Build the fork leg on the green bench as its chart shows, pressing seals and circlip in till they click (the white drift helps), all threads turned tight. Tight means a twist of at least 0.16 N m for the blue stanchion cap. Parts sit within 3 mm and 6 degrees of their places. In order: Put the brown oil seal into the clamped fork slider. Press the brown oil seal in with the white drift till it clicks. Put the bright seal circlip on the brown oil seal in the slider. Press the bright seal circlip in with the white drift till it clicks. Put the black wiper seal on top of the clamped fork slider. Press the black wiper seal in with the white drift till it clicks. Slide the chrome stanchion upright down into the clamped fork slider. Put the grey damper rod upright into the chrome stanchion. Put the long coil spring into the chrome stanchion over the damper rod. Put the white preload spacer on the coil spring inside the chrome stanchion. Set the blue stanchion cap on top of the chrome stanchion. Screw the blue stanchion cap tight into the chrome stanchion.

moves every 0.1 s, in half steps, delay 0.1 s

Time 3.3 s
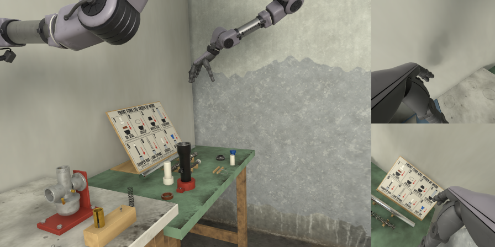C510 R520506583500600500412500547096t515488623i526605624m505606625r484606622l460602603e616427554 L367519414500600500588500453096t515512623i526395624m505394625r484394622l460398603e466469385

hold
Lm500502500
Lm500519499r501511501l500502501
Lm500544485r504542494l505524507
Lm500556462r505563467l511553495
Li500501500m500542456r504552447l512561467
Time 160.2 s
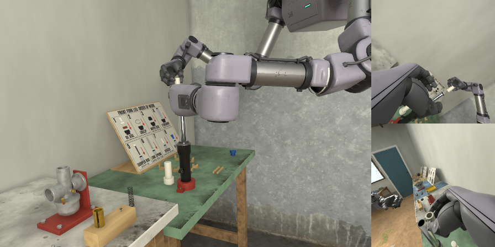C510 R492504500537558427411500455015t515531624i522562625m505561626r488542556l472539551e570507549 L508510430522499597597501478034t515478624i523429625m505429625r489460566l473463559e601500395

B498497535
L500500502 B499498521
hold
hold
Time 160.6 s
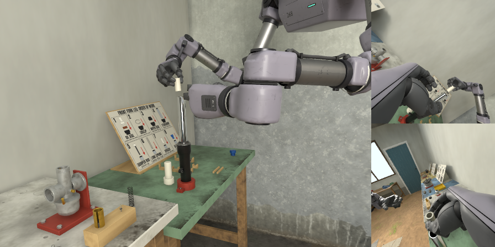C510 R493504489543558431415500447015t515531624i522562625m505561626r488542556l472539551e567507546 L515510421513499599599501487034t515478624i523429625m505429625r489460566l473463559e609500395

hold
hold
hold
R508510496504500504500
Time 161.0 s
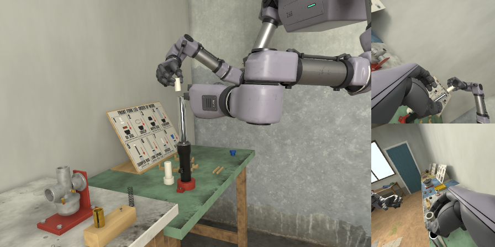C510 R492504489543558431415500447015t515531624i522562625m505561626r488542556l472539551e567507547 L514510421514499599599501486034t515478624i523429625m505429625r489460566l473463559e609500395

R516520495508500506500
R516524493506500506500
R510524497504500504500
R504522500
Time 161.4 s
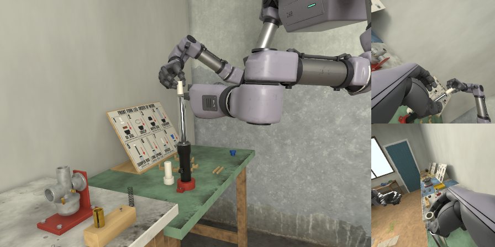C510 R495508488541562433415498447015t515531624i522562625m505561626r488542556l472539551e571509544 L515510421514499599599501486034t515478624i523429625m505429625r489460566l473463559e609500395

R502520500
R500518500
R500516500
R500512500
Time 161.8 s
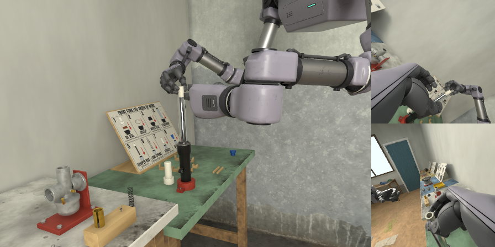C510 R495512488541562433415498447015t515531624i522562625m505561626r488542556l472539551e573509544 L514510421514499599599501486034t515478624i523429625m505429625r489460566l473463559e609500395

hold
hold
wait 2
Rt501509498i500496499m500495498l500501500
Rt500503499i500499499m500498499
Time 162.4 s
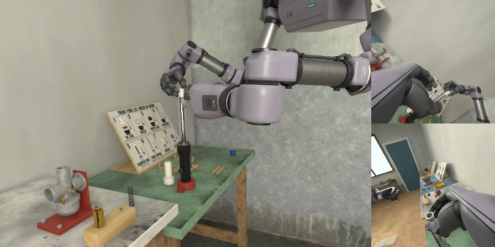C510 R495513488541562433415498447015t515531624i522562625m505561626r488542556l472539551e573509544 L514510421514499599599501486034t515478624i523429625m505429625r489460566l473463559e609500395

Rt500499500i500501500m500501500l500499500
Rl500499500
Ri500501500m500501500
Rt500499500i500501500m500501500
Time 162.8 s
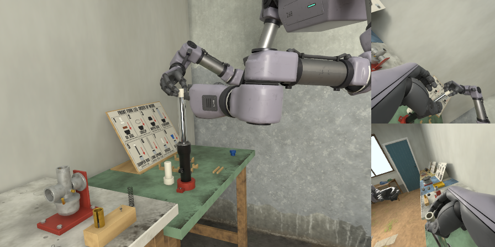C510 R495513488541562433415498447018t515530625i522563625m505562626r488542556l473539551e573509544 L514510421514499599599501486034t515478624i523429625m505429625r489460566l473463559e609500395

Rt500497500i500503500m500503500
Rt500493499i501506500m500508499r500499503l500499502
Rt500495499r500499505l500499505
Rt500497500m500505500r500499505
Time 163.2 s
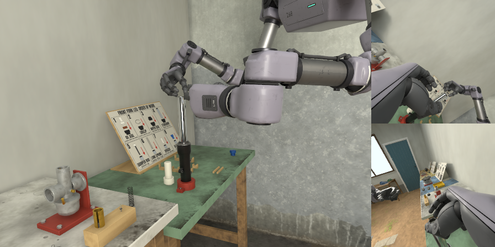C510 R495513488541562433415498447027t515525624i522567625m505567625r488542557l473538552e573509544 L514510421514499599599501486034t515478624i523429625m505429625r489460566l473463559e609500395

R498498502m500501500r500499506l500499505
R496486508r500499505l500500504
R491472516r500499504l500500503
R487466521
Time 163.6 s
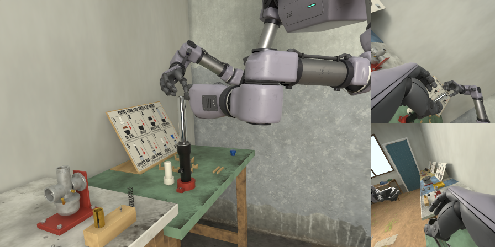C510 R495511490540562433415498447031t515524624i523570625m505570625r489540564l473538558e571509546 L515510421514499599599501486034t515478624i523429625m505429625r489460566l473463559e609500395

R487466519r500500501
R493478512
R498492504
hold
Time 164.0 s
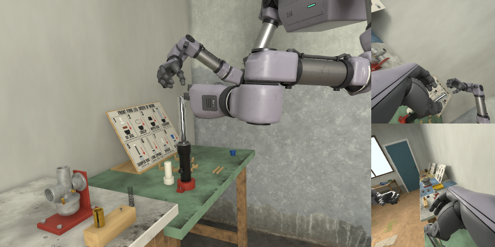C510 R493505493540562433415498447031t515524624i523570625m505570625r489540566l473538559e568508549 L514510421514499599599501486034t515478624i523429625m505429625r489460566l473463559e609500395

hold
hold
Rt500496501i500505502m500496498
Rt500485502i502517503m500483487
Rt500473501i503528501m500474467
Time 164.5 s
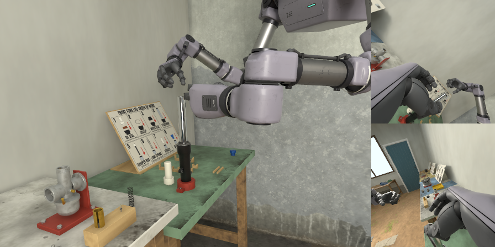C510 R493505493541562433415498447036t515519626i523576627m505564622r489540566l473538559e568508549 L514510421514499599599501486034t515478624i523429625m505429625r489460566l473463559e609500395

Rt501470498i503528498m500480461
Rt501478496i502519496m500491468
Rt500489497i501508498m500499480
Rm500499490
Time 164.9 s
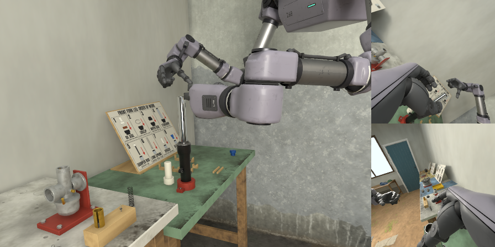C510 R493505493541562433415498447070t515490623i526604625m505544579r489540566l473538559e568508549 L514510421514499599599501486034t515478624i523429625m505429625r489460566l473463559e609500395

Ri500501500m500500495
hold
R502502504t500506501i500498500
R511512517500502500500t500510501i499495501
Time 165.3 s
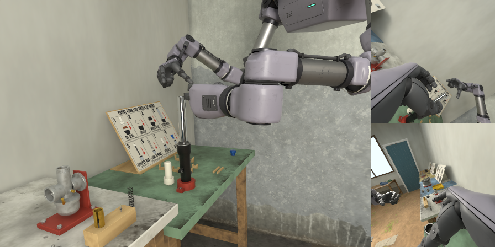C510 R493506493540562433415498447067t515491624i526603625m505544574r489540566l473538559e568508549 L514510421514499599599501486034t515478624i523429625m505429625r489460566l473463559e609500395

R522526535500506498500t500512501i499492501
R533540554502508498500t500512500i499491500
R540550566502510496500t500511500i499490500
R546558577502510496500t500511500i499490500
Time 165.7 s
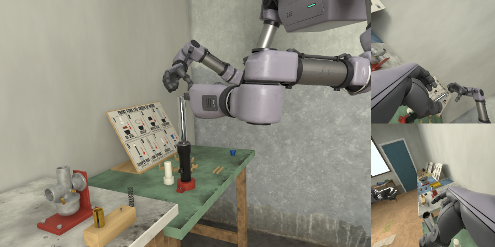C510 R499513503538563432412500452049t515504624i525593625m505544574r489540566l473538559e578510562 L514510421514499599599501486034t515478624i523429625m505429625r489460566l473463559e609500394

R550560579502512496500t500509500i499490500
R550560579500512496500t500508500i499489500
R548560575500510496500i499490500
R548562577502510498500i500495500
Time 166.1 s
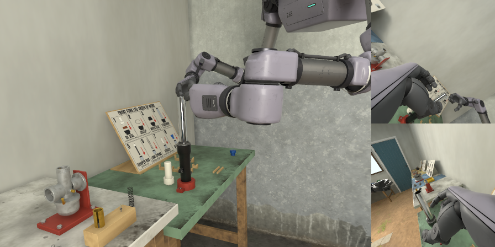C510 R509526520534562429409503459033t515514624i523580626m505544574r489540566l473538559e593506585 L515510421514499599599501486034t515478624i523429625m505429625r489460566l473463559e609500395

R550564575502510498500i500496500
R554566575502510496500t500498500
R552566573502510496500t500503500i499493500m500500499r500500499l500500499
R550564571502510498500t500501500i500499500m500499500r500500501l500499500
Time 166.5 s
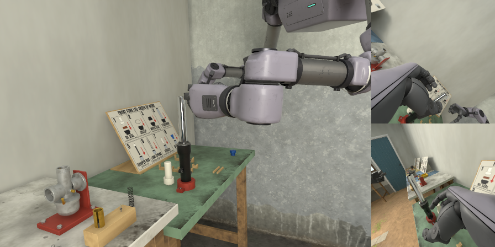C510 R520540535530563428406506466030t515515624i523575626m505544574r489540566l473538559e605495603 L515510421514499599599501486034t515478624i523429625m505429625r489460566l473463559e609500395

R552564571500510498500t500504500i500497500r500499500l500499500
R552566571502510496500t499500500i500503500m500500501r500500501l500500501
R552566571502510496500
R552566571502510496500t500499500
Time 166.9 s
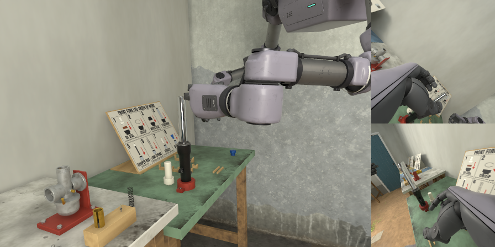C510 R530553550525563427404508473028t515517624i523575626m505543575r489540566l473537560e611485613 L515510421514499599599501486034t515478624i523429625m505429625r489460566l473463559e609500395

R552566573502510496500
R552564571502510496500
R552564571502510498500
R554566573502510498500
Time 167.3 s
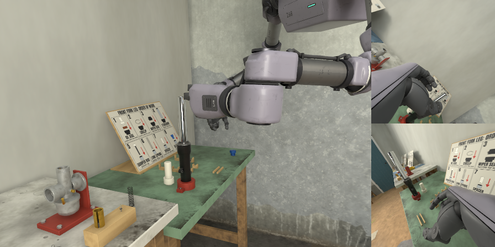C510 R541567566521563426402510481029t515517624i523576626m505544575r489540566l473538560e614480616 L514510421514499599599501486034t515478624i523429625m505429625r489460566l473463559e609500395

R552564571502508496500
R550564569502508496500
R548562567502508498500
R543554557502508498500
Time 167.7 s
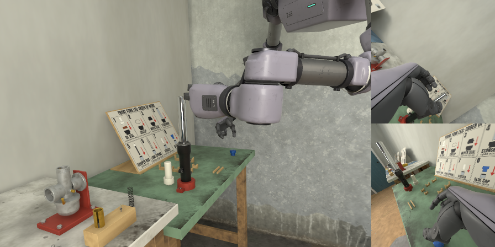C510 R552581580517564425402512488029t515516624i523576626m505544575r489540566l473538560e614483613 L514510421514499599599501486034t515478624i523429625m505429625r489460566l473463559e609500395

R532540544502506498500
R517522523
hold
R500502500
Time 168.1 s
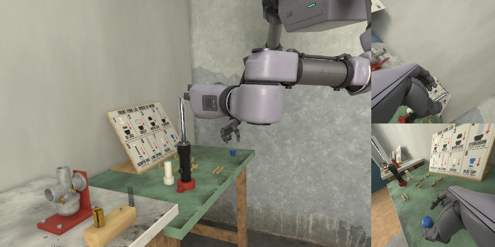C510 R556586586516564425401513490029t515516624i523576626m505544575r489540566l473538560e613486611 L514510421514499599599501486034t515478624i523429625m505429625r489460566l473463559e609500395

hold
hold
R492514494
R485528485500500498500
R487538475
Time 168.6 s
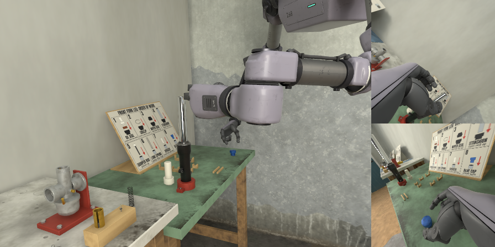C510 R555589585516564425401514490029t515516624i523576626m505544575r489540566l473538560e612489608 L515510421514499599599501486034t515478624i523429625m505429625r489460566l473463559e609500395

R497540474
R505538478
R503530482
R501516490
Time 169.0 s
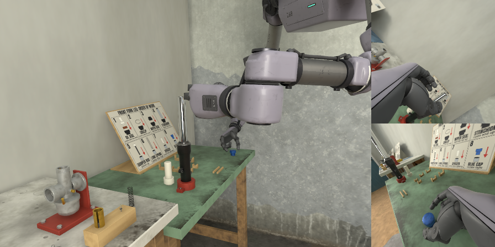C510 R555597580516564425401514491029t515516624i523576626m505544575r489540566l473538560e609496602 L515510421514499599599501486034t515478624i523429625m505429625r489460566l473463559e609500395

R500504496500500500500
hold
hold
Rt500502500i500498500 Lt500502500i500497500m500498500
Rt500505500i500495500 Lt500505500i500495500m500495500
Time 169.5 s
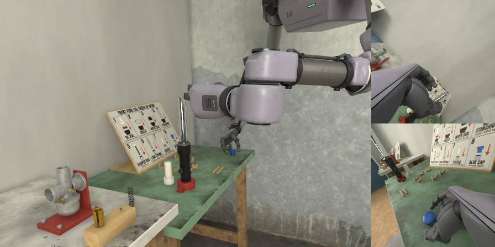C510 R555597579516564425401514491028t515517624i523576626m505544575r489540566l473538560e608496601 L514510421514499599599501486035t515478624i523429625m505428625r489460566l473463559e609500395

Rt500505500
Rt500505500i500495500
Rt500504500i500495500
Rt500504500i500495500
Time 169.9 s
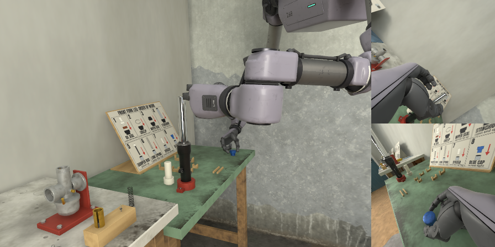C510 R555597580516564425401514491019t515522624i523570626m505544575r489540566l473538560e608496601 L514510421514499599599501486044t515483624i523424625m505424625r489460566l473463559e609500395

Rt500504500i500495500
Rt500504500i500495500
Rt500501499i500497499
Rt501507499i500493498m500500498r500500498l500500498
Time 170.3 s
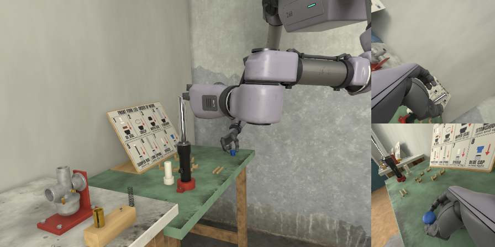C510 R555597580516564425401514491016t515524625i522566626m505544575r489540566l473538560e608496601 L514510421514499599599501486044t515483624i523424625m505424625r489460566l473463559e609500395

Rt501512497i499488496m500500497r500500497
Rt501515497i499487496m500500497l500500497
R500498500i499486496m500500497r500500497 L500502502
R500482500t502514497m500500497r500500497l500500498 L493508516
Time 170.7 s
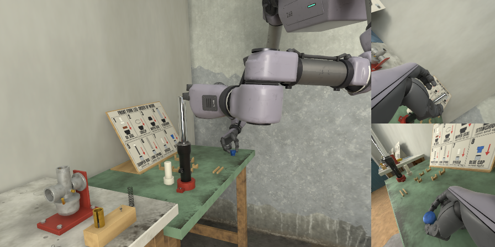C510 R555597580516564425401514491014t514526624i522565625m505544571r489540563l473538557e609496601 L514510421514499599599501486044t515483624i523424625m505424625r489460566l473463559e609500395

R496462498m500500497l500500498 L486516535
R481444485m500500497r500500497l500500498 L479528557500502500500
R466432466 L474536569
R453424447498498502500t504514497m500500497r500501497l500501498 L469540578
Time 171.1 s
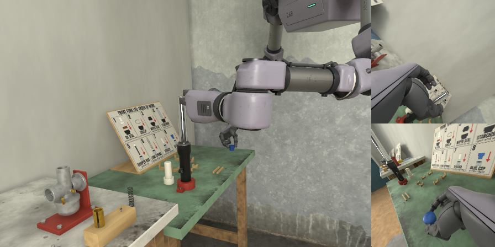C510 R551586576516564425401514491014t513526624i522565625m505544568r489540560l473538555e615489608 L511515432515499599599501485044t515483624i523424625m505424625r489460566l473463559e604504404

R449424443 L467542584498502500500
R445422441498498500500m500500497r500501498l500501498 L465544588
R445422441498498500500 L465544588
R443422439t503514496m500501498r500501498l500501498 L467544588498500498500
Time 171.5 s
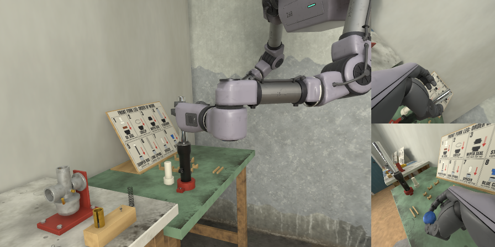C510 R540570564518564425402514488014t514526624i522565626m505544565r488541557l473539553e616484613 L503524450516499599599501484044t515483624i523424625m505424625r489460566l473463559e596507419

R445422439498498502500 L467544588498502498500
R445422441 L467544584
R443420439500498500500 L467542582
R445422441500498500500 L474534569498502500500
